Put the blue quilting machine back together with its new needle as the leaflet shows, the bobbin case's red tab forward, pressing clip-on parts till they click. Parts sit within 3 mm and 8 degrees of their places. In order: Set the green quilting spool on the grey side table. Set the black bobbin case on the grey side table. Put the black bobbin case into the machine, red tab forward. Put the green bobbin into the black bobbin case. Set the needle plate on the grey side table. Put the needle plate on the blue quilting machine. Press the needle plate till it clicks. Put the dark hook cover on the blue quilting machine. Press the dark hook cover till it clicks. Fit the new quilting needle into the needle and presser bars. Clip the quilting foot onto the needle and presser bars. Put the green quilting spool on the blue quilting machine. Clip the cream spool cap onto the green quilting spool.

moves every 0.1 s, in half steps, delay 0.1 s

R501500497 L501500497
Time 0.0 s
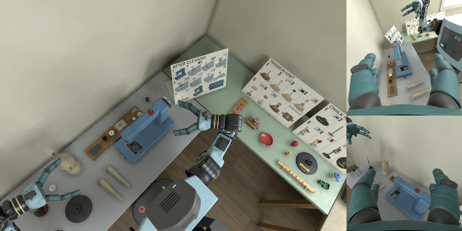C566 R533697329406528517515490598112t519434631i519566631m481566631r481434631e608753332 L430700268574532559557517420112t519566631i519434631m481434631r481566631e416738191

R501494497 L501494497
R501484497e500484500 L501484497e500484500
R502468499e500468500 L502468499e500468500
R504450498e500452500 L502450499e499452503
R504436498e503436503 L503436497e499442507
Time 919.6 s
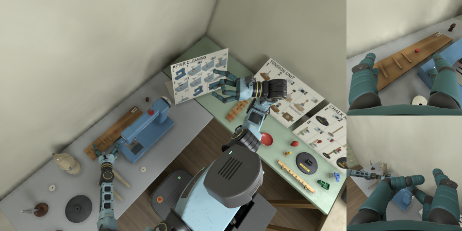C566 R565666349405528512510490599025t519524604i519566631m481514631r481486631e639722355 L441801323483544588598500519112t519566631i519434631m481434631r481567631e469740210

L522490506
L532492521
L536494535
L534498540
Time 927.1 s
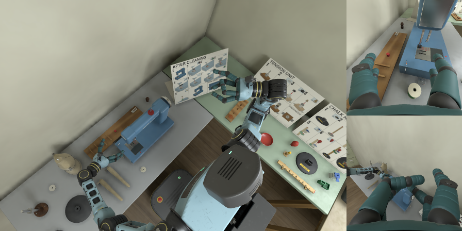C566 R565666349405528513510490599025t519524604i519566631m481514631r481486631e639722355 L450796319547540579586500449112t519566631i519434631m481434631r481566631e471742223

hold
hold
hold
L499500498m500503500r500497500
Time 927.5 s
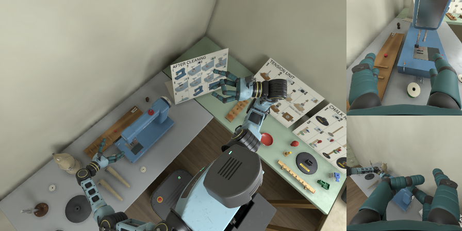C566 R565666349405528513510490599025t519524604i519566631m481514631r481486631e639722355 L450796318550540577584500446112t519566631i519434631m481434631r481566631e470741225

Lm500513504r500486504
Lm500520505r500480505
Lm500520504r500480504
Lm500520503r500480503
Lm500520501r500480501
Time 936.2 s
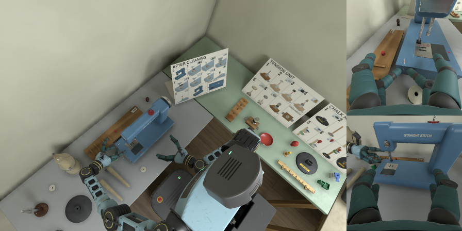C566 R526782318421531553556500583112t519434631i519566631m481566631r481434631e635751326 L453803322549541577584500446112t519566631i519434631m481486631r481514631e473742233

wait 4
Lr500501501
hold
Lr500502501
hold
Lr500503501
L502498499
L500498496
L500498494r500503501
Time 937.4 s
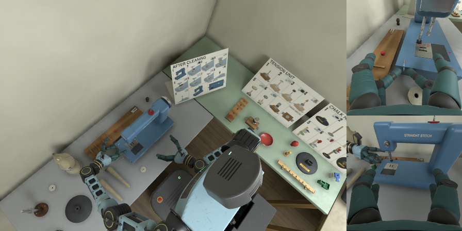C566 R526782318421531553556500583112t519434631i519566631m481566631r481434631e635751326 L453803322550541577584500446112t519566631i519434631m481486631r481514631e473742233

L499498492r500503501
Lr500501500
L500498496r500499499
Lr500498499
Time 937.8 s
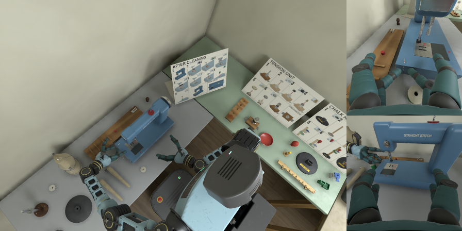C566 R526782318421531553556500583112t519434631i519566631m481566631r481434631e635751326 L452803321549541577584500446112t519566631i519434631m481486631r481516632e473742232

hold
hold
Lr500499500
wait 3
L504498500494504507500
L505498502486510512500
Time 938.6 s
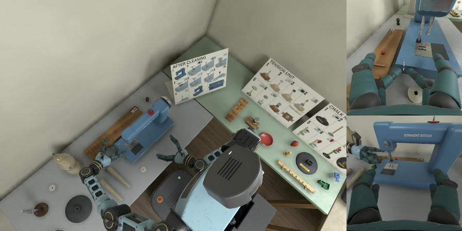C566 R526782318421531553556500583112t519434631i519566631m481566631r481434631e635751326 L452803321549542576584500446112t519566631i519434631m481486631r481514631e473742232

L503496503479514517500
L503498503475514519500
L502496504475514519500
L504498505475516519500
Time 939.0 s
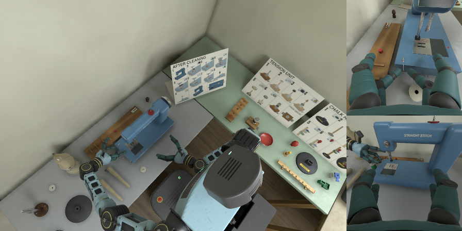C566 R526782318421531553556500583112t519434631i519566631m481566631r481434631e635751326 L453803321550553568580501440112t519566631i519434631m481486631r481514631e471740232

L504496505475516519500
L506498504475516519500
L507498506482510514500
L510498509
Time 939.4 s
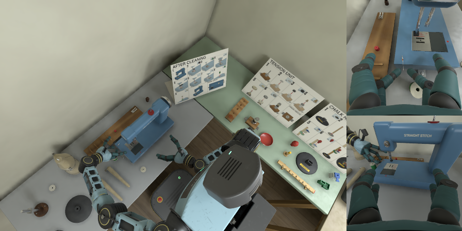C566 R526782318421531553556500583112t519434631i519566631m481566631r481434631e635751326 L453803322550567556575500434112t519566631i519434631m481486631r481514631e469737235

L509498507495502504500
hold
hold
hold
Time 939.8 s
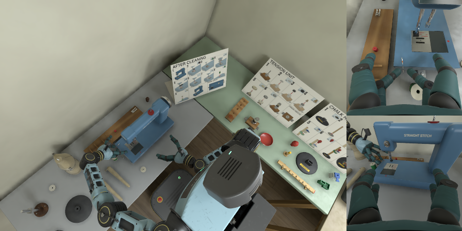C566 R526782318421531553556500583112t519434631i519566631m481566631r481434631e635751326 L454803323549570553574500432112t519566631i519434631m481486631r481514631e469736236

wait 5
L500500500
hold
L501500502
hold
hold
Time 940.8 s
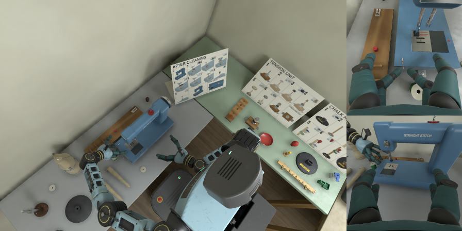C566 R526782318421531553556500583112t519434631i519566631m481566631r481434631e635751326 L454804323549570553574500432112t519566631i519434631m481486631r481514631e469736237

hold
Lm500502500r500498500
hold
hold
Lm500502500r500498500
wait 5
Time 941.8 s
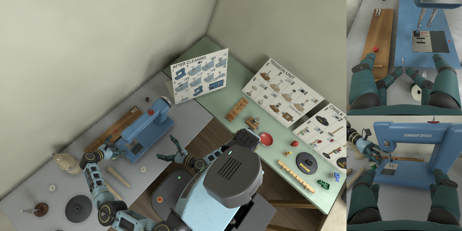C566 R526782318421531553556500583112t519434631i519566631m481566631r481434631e635751326 L454804323549570553574500432112t519566631i519434631m481489631r481511631e469736237

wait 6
Lm500502500r500497500
hold
Lm500502500r500497499
Lm500502500r500497499
Lm500503500
Lm500503499
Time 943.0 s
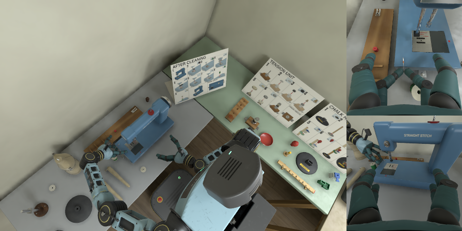C566 R526782318421531553556500583112t519434631i519566631m481566631r481434631e635751326 L454804323549570553574500432112t519566631i519434631m481491631r481508631e469736237

hold
Lm500504499r500497499
Lm500504499
Lr500496499
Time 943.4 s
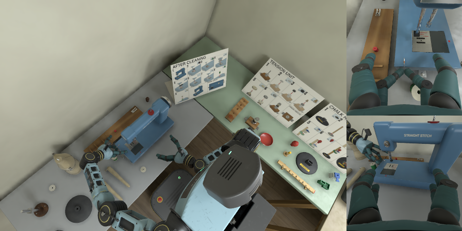C566 R526782318421531553556500583112t519434631i519566631m481566631r481434631e635751326 L454804323549570553574500432112t519566631i519434631m481493631r481507630e469736237

hold
hold
Lm500502499r500497499
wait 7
L501496497
L501492497
L500488496
L498486496
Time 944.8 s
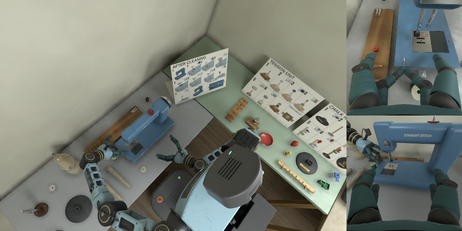C566 R526782318421531553556500583112t519434631i519566631m481566631r481434631e635751326 L454803323549570553574500432112t519566631i519434631m481493631r481507631e469735237

Le492492497
hold
hold
hold
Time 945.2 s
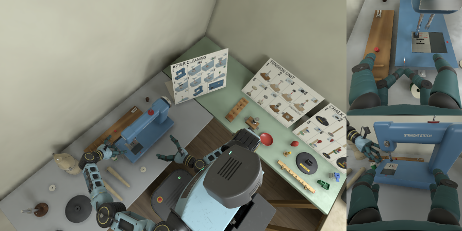C566 R526782318421531553556500583112t519434631i519566631m481566631r481434631e635752326 L454802323548570553574500432112t519566631i519434631m481493631r481507631e467734236

hold
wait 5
R496500500493498505500t500504500i500495500m500495500r500504500 L498488494502498499500
R491500499484496509500t500512500i500488500m500488500r500512500 L493476492503496497500
R486500502479494513500i500488500m500488500 L490466485504494494500
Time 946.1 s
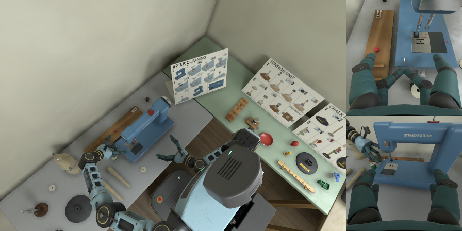C566 R526782318421531552555501583112t519435631i519565631m481565631r481435631e635752326 L454802323549570553574500432112t519566631i519434631m481493631r481507631e467734235

R486500502476494514500t500511500i500489500m500489500r500510500 L490462480506494493500
R484500502476494516500t500511500i500489500m500489500r500510500 L497462476507492491500
R486500502476494516500t500511497i500489498m500489497r500510499 L501464471507492491500
R486500502476494516500t500511491i500489493m500489492r500510496 L511466463507490491500
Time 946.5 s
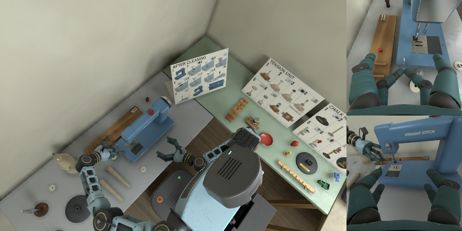C566 R523782318416530545552517584082t519452631i519550631m481550631r481449632e635750329 L452796320549566557577499436112t519566631i519434631m481493631r481507631e465734227

R486500502476494516500t500514485i500488487m500487486r500510490 L518468458507490491500
R484502502474494517500t500515484i500484483m500484484r500515484 L529472454508488488500
R484502502474494517500t500512487i500486485m500486486r500515484 L538476450508488488500
R484502502474494515500t500509491i500490489m500490490r500512487 L550480447509488485500
